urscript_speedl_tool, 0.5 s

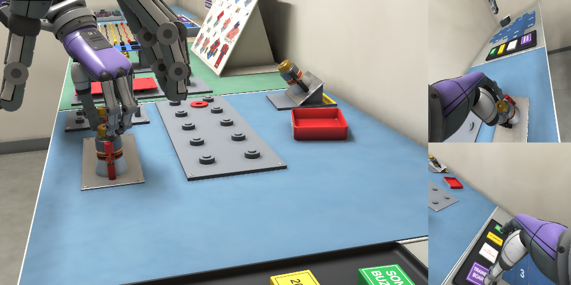R -95 92 381, 0 100 0, 97 0 22, 96, tips 15 -12 123, 21 106 124, 4 106 125, -13 107 122. L -170 231 724, 0 100 0, -77 0 64, 28, tips 16 -25 124, 24 -68 125, 6 -69 125, -10 -41 63. Base. Camera 302, -1 34 94, 100 4 0

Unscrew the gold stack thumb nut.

speedl(in_tool([0.000, 0.000, 0.000, 0.00, 0.00, 0.00]), a=5) # right
rq_move(0) # right
set_thumb([0.000, 0.000, 0.000]) # right
set_index([0.000, 0.000, 0.000]) # right
set_middle([0.000, 0.000, 0.000]) # right
set_ring([0.000, 0.000, 0.000]) # right
speedl(in_tool([-0.001, -0.001, 0.000, -0.01, -0.01, 1.80]), a=5) # left
rq_move(177) # left
set_thumb([-0.002, 0.002, 0.000]) # left
set_index([0.000, 0.000, 0.000]) # left
set_middle([0.000, 0.000, 0.000]) # left
set_ring([0.000, 0.001, 0.003]) # left
set_base([0.000, 0.000, 0.000])
